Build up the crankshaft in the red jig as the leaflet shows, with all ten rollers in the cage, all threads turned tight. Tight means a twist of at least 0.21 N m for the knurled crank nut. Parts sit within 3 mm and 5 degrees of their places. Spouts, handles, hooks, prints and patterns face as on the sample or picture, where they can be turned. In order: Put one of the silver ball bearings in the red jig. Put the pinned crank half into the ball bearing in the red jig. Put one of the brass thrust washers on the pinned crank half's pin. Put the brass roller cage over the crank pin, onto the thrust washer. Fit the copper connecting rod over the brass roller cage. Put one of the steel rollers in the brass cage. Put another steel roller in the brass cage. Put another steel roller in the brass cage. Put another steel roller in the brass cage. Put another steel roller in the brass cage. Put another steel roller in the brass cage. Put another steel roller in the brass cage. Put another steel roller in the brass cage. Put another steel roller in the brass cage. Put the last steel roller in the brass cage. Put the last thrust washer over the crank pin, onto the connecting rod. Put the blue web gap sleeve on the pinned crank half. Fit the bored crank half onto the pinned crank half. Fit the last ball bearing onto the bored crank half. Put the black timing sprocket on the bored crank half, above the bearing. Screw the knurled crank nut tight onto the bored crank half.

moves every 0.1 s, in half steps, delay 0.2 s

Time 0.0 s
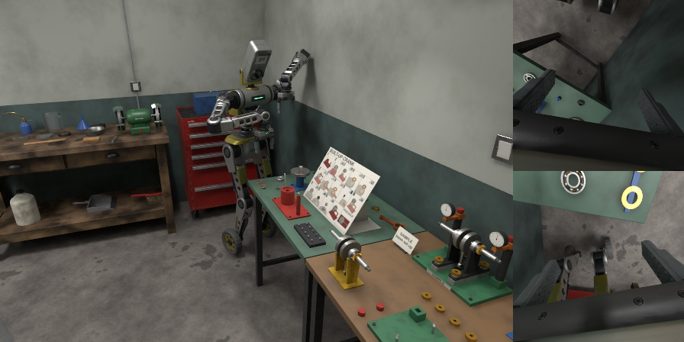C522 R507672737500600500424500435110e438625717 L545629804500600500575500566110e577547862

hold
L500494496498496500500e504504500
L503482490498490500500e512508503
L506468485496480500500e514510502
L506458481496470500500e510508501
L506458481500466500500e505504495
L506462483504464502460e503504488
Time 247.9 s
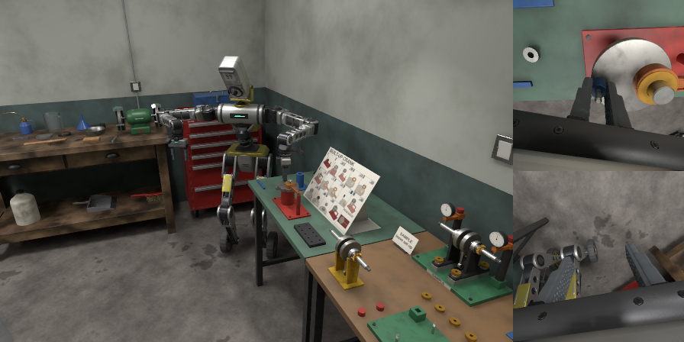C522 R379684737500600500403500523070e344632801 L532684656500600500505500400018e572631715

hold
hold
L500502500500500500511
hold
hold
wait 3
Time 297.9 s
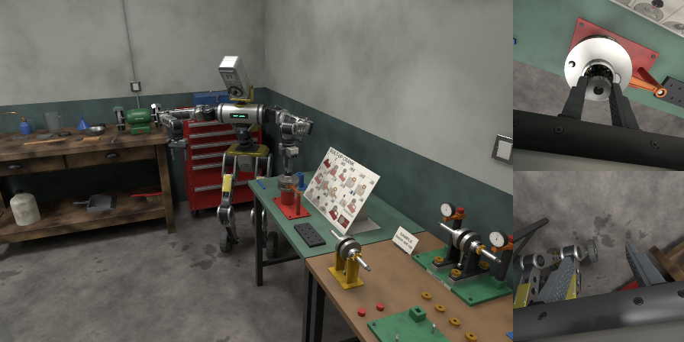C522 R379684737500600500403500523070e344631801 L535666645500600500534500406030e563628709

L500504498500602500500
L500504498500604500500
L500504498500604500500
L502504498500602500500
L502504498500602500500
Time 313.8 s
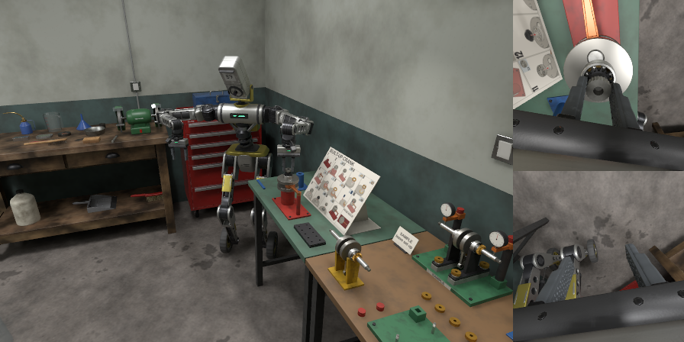C522 R379684737500600500403500523070e344632801 L535667645500600500403500526031e564628710

L500500500500604500500
L500500500500604500500
L500500500500606500500
L500500500500606500500
L500500498500604500500
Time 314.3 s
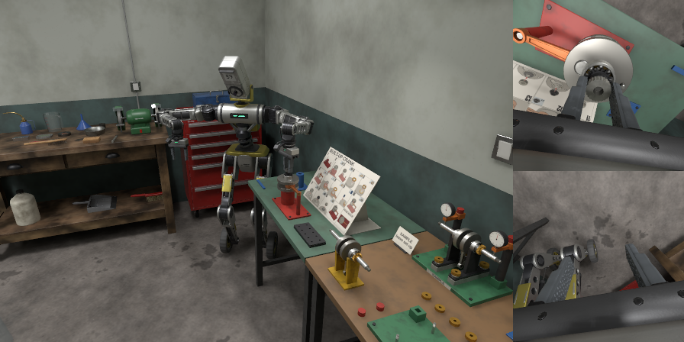C522 R379684737500600500403500523070e344632801 L535667645500600500469500595031e564627710

L500500498500604500500
L500500498498604500500
L500500498500604500500
L500500498500604500500
L500500498498604500500
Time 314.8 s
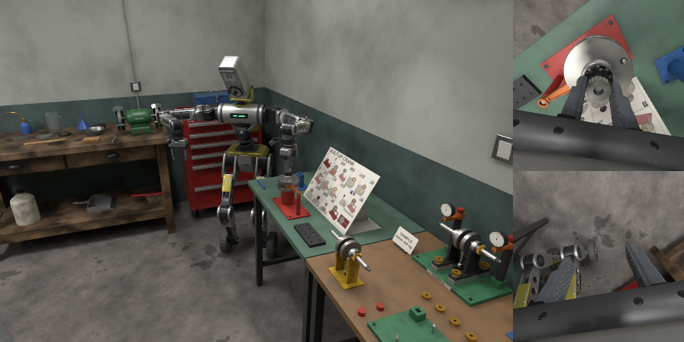C522 R379684737500600500403500523070e344632801 L535667645500600501562499579031e563626710

L500500498500604500500
L500500498500596500500
L500500498498576500500
L500500498500552500500
L500500498500526500500
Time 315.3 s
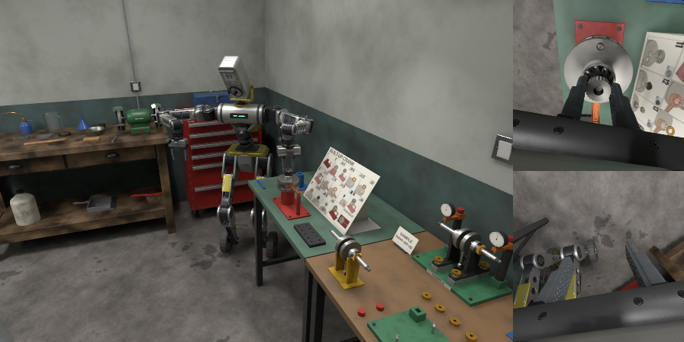C522 R379684737500600500403500523070e344632801 L535667645500600500600500502031e564626710

hold
hold
L500500498498498500510
hold
hold
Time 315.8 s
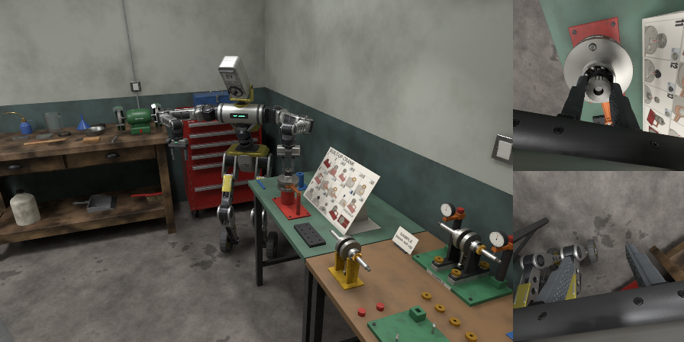C522 R379684737500600500403500523070e344632801 L535667645500600500600500490033e564626710

L500500500500500500500
hold
L500500500500482500500
L500500500500458500500
L498500500500432500500
L500502500500410500500
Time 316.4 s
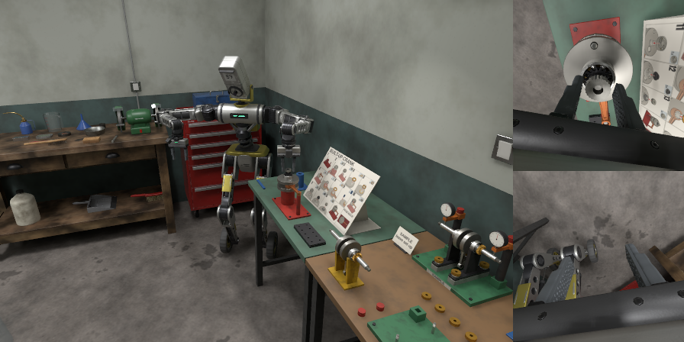C522 R379684737500600500403500523070e344632801 L536667645500600500600500505041e564626710

L500502500500400500500
L500500500500396500500
L500498500500396500500
L500500500500396500500
L500500500500396500500
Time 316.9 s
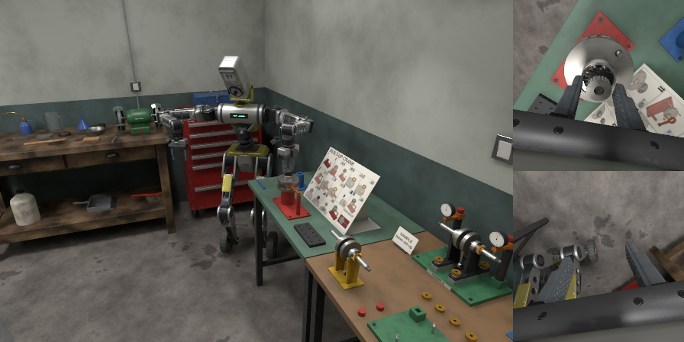C522 R379684737500600500403500523070e344632801 L535667645500600500556500583041e563626710

L500500500500396500500
L500500500500396500500
L500500500500396500500
L500500500498396500500e504496500
L500500500498396500500
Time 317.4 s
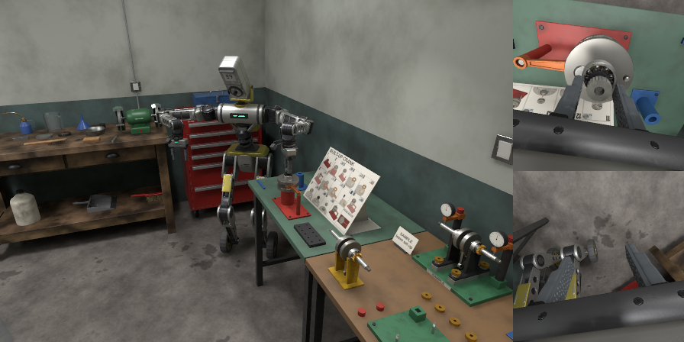C522 R379684737500600500403500523070e344632801 L535667645500600500453500588041e563627709

L500500502500396500500
L500500500500396500500
L500500500500396500500
L500500500500396500500
L500500500500396500500
